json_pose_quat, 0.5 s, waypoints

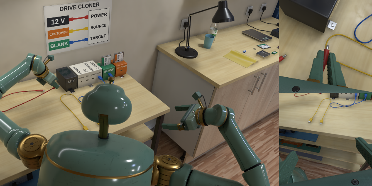R 360 -242 223, 41 76 -50, 91 -41 11, 110. L 647 339 81, 45 -29 -84, -54 -84 0, 9. Base. Camera -540 -116 938, 82 1 -57, 10 -99 12
{"right": {"position": [0.360, -0.242, 0.223], "rotation": [0.229, -0.711, -0.493, -0.445], "gripper": 0.110}, "left": {"position": [0.647, 0.339, 0.081], "rotation": [0.078, 0.920, -0.273, 0.268], "gripper": 0.009}, "base": [0.000, 0.000, 0.000]}

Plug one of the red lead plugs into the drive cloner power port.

{"right": {"position": [0.360, -0.242, 0.222]}, "left": {"position": [0.676, 0.274, 0.083], "rotation": [-0.004, 0.959, 0.003, 0.283], "gripper": 0.000}}
